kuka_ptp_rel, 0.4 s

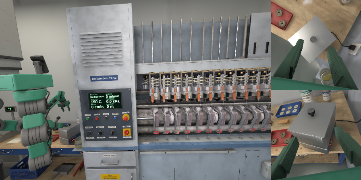R joints -51 -18 10 114 132 61 19, 408 108 1172, 81 34 -47, 39 -92 0, 80. L joints -15 -3 57 76 105 144 -21, 531 172 1302, 37 21 -91, 50 -86 0, 52. Torso joints 551. Base. Camera -409 -996 1683, 95 28 -13, 28 -96 -4

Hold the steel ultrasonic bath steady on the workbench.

R: PTP_REL {A1 0.01, A2 0.00, A3 0.04, A4 -0.12, A5 0.00, A6 -0.09, A7 0.08}
L: PTP_REL {A1 0.02, A2 0.10, A3 -0.43, A4 0.28, A5 0.09, A6 -0.11, A7 0.08}
SET_torso({t1 -36.0})
